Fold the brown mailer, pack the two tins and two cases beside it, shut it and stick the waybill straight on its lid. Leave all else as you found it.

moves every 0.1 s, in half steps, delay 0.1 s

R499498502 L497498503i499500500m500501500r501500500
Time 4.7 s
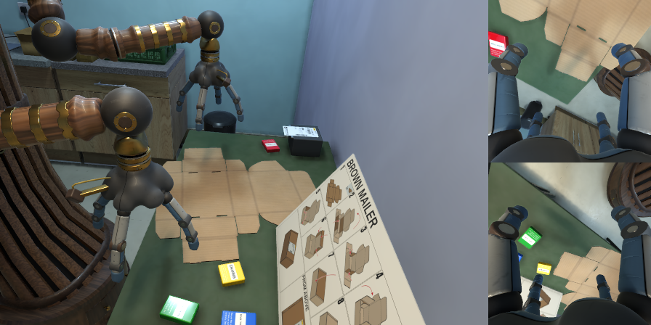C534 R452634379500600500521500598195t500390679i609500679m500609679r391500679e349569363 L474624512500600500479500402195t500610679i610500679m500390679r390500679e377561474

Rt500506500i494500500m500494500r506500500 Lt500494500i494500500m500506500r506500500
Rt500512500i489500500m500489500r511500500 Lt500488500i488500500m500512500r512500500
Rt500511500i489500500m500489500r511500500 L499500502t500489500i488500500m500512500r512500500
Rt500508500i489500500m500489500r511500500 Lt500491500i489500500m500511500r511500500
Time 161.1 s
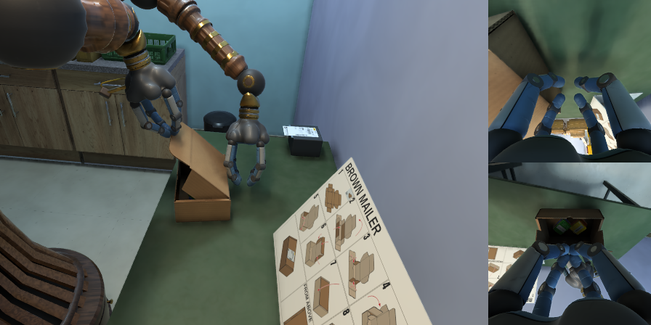C534 R454608448533594504558477578007t500486678i511500678m499512678r487500677e441521344 L506649452499590457576528558034t500526679i527501679m500473679r473500679e424533521

R493506499501500493500t500499501i501500501m501501501r497500501 L493498499
R487510500502502488500m501502501r498500501 L491498498
R487510500503502487500t500501499i497500498m501497498r503500498 L491498495
R486514501501502483500t500503498i494500496m501494497r507500497 L488500495500502500500
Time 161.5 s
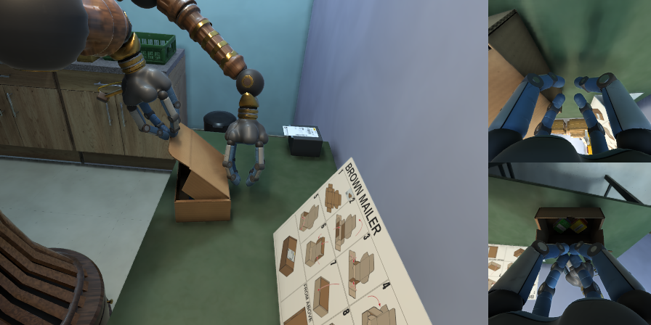C534 R453610448539592504557473578009t500485678i512500678m499514678r485500678e441521345 L505649452499590457576528558034t500526679i527501679m500473679r473500679e424532522

R480528499501502474500t500503498m501494497 L483500496
R477536499504500467500t500501499i497501498m501496498r504500498e509526533 L481498497500502500500
R480540499505500463500t500501500i497501499m501498499r502500499 Li500499500
R483542499504500464500t500502499i495502498m501496498r504500498 Li501496501
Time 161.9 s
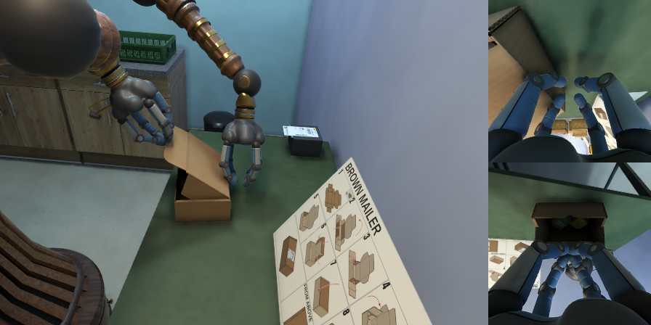C534 R449615448557582506550460577006t500486677i511498677m499512677r487500677e442525350 L503649451499590457577528557033t500526679i525504678m499474678r473500679e424531523

R490542499503500466500 Li502495501m501499501
R497542500503500469500 L494502498i503494501m502499501
R503542500503500471500e501544543 Li504493501
R508540499502502476500e501536540
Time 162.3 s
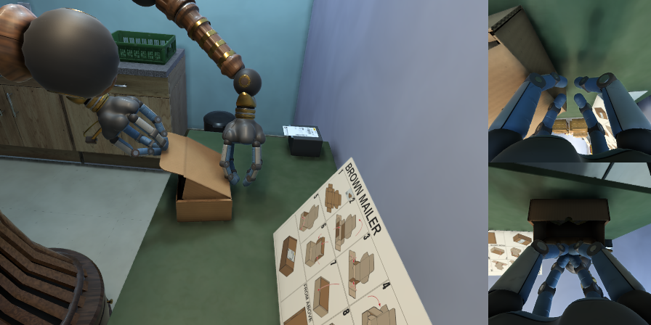C534 R446624448576564509537445575007t500485678i511497677m498512677r487500677e444537362 L503649451499590457578528556031t500526679i524505678m498476678r473500679e424532523

R514538502501502480500r505500497e500534528 Li506492502m503496501
R514540502500500487500t500505498i493503496m502494497r507499497e497530519 Li506491502m504496502
R513538500i491502495m502493496r508499496e498518509 Li506490502m504495502
R516538500m501492496 Li507490502
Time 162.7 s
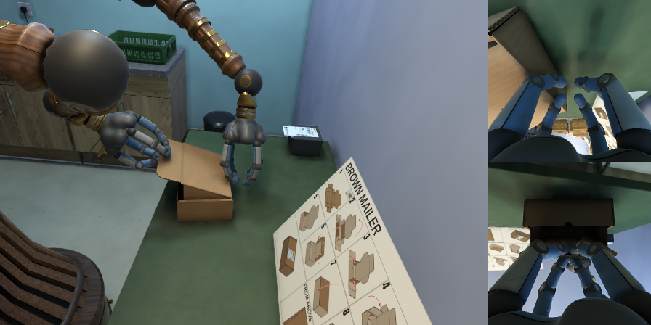C534 R448631448582556510531441575007t500485678i511497678m498512677r487501677e443543367 L503649451498590457578528556032t500526679i525502678m499475678r473500679e424531523

R523538501t500505497
R526532501 Li506491502m504495502
R518518500 Li506490502
R504500498501502506500
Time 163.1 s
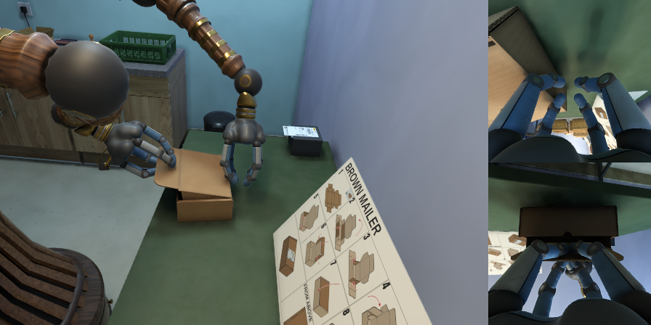C534 R451637448582556510531441575007t500485678i511497678m498512677r487501677e443546367 L503649451498590457578528556032t500526679i526501679m500474678r473500679e424531523

R485478496497500519500e502472476
R477460496496500533500e504448461
R477442496496500539500e501434452
R488436498496500539500t500503498i494502497m501495497r505499497 Li498505499m498502499
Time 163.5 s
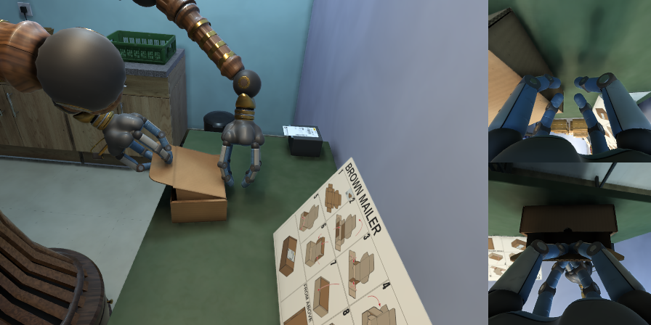C534 R448632448572569508540449576007t500485678i511497678m498512678r487501678e443541363 L502649451498590457577529557037t500526679i531492680m503470680r473500679e424531523

R510442501495500537500t500501500i499500500m500499500r501500500 Li496508499m497503499
R527454502496500536500t500499500i501500500m500501500r499500500
R537470505497500534500t500498500i502500500m500502500r498500500
R537486505497500529500t500498499i502500499m500502499r498500499e496476473
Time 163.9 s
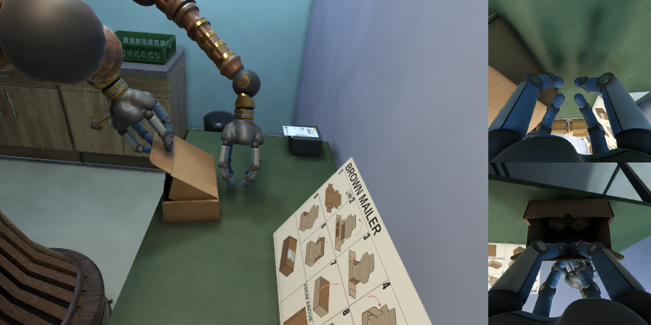C534 R450621448551586505552464577010t500484678i513497678m498513678r486501678e443528352 L502649451498590457577528557034t500526679i528499679m500473679r473500679e424531523

R530494504498500522500t500498500i502500500m500503500r497500500e496484486 Le501510493
R522496502499500520500t500492500i511501500m500509500r492500500e498496490
R517496501499500517500t500486501i517503501m501514501r486499501
R513496500498500514500t500482500i520503501m501518501r482499501
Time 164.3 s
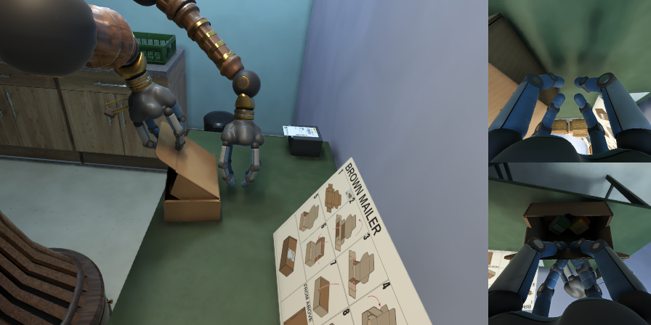C534 R456620449536593504558475578022t500478678i519497678m498519678r480501677e442524348 L502649451498590457577528557034t500526679i527500679m500473679r473500679e424531523

Rt500478499i519502501m501520501r481499501
Rt500481500i519501501m501519501r482499501
R497498500t500491501i516501500
Rt500499501i512501499
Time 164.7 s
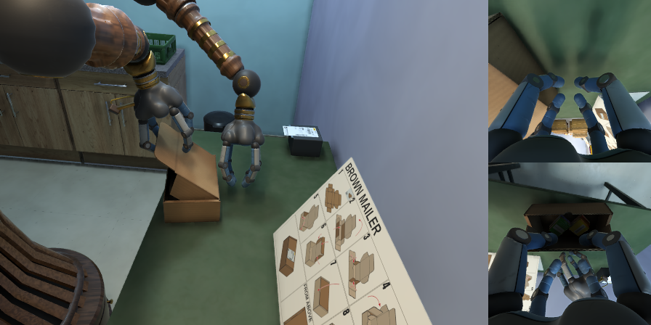C534 R457620449531595503559478578072t500452678i545499679m500543679r457500679e442524347 L502649451498590457577528557034t500526679i527500679m500473679r473500679e424530523

Ri507501499
R491494498t500502500i499500500 L494498501
R472482493501498498500t500502500i496500501 L486498498
R454470490501498496500t500501500 L481498497e495512512
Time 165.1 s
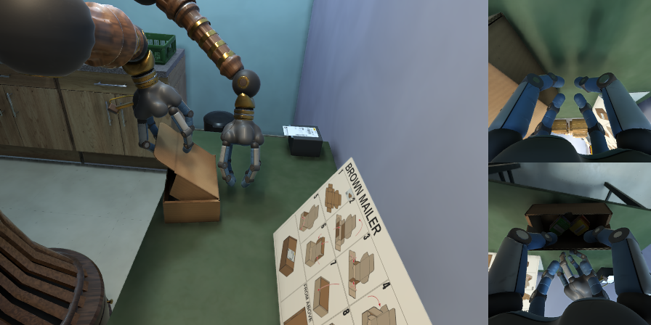C534 R455618448531595504558478578072t500454679i549500679m500546679r454500679e442523346 L501649451498590457577528557034t500526679i527500679m500473679r473500679e423530523

R448466490501498496500i497500500 L477496496500498500500e496512515
R451464493499500494500 L477496499e497506510
R454462496501500493500 L480496496e498504506
R459470497499500494500 L481500497
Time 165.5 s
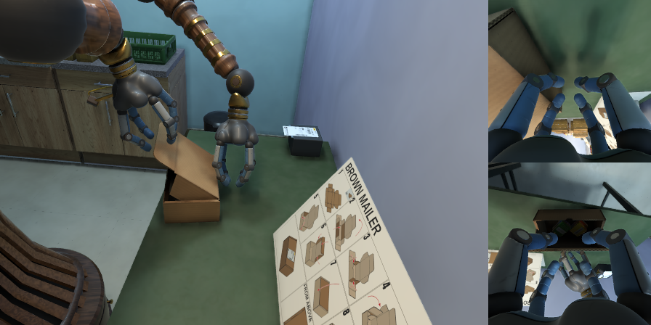C534 R445611446535593505557475578072t500455679i546500679m500546679r454500679e441519345 L497649450499590457577528558034t500526679i527500679m500473679r473500679e422529527

R478484498
hold
R497500500500500500500
R497500500t500504500i496500500m500495500r505500500
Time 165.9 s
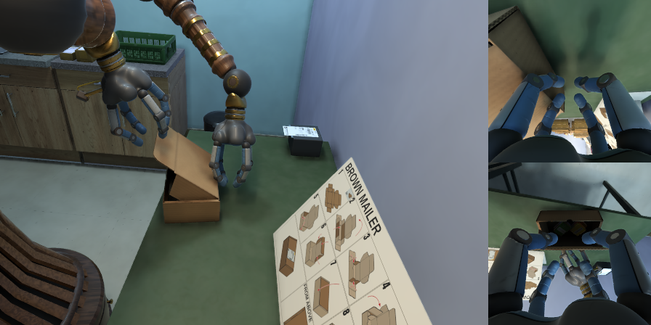C534 R442609446537593505556474578072t500455679i546500679m500546679r454500679e441518346 L496649450499590457577528558034t500526679i527500679m500473679r473500679e422529528

Rt500505500i495500500
Rt500505500i495500500m500494500r505500500
Rt500505500i495500500m500494500r506500500
Rt500505500i495500500m500494500r506500500
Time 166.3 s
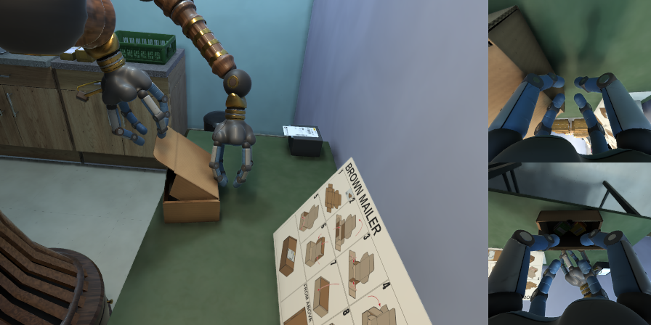C534 R442609446537593505556473578061t500460679i541500679m500541679r459500679e441518346 L496649450499590457577528558034t500526679i527500679m500473679r473500679e422529528

Rt500505500i495500500m500494500r506500500
Rt500505500i495500500m500494500r506500500
Rt500505500i495500500m500494500r506500500
Rt500505500i495500500m500494500r506500500
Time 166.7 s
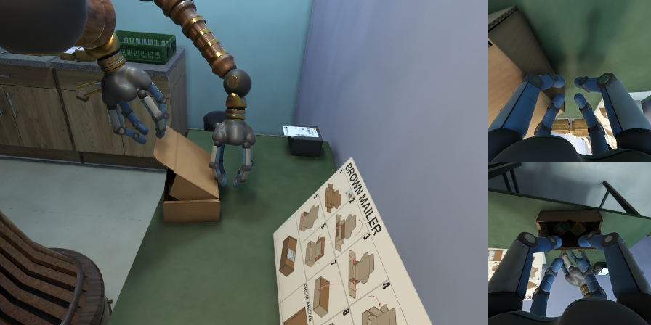C534 R442609446537593505556474578047t500466679i535500679m500533679r467500679e441518346 L496649450499590457577528558034t500526679i527500679m500473679r473500679e422529528

Rt500505500i495500500m500494500r506500500
Rt500505500i495500500m500494500r506500500
Rt500505500i495500500m500494499r506500499
Rt500505500i495500500m500494499r506500499
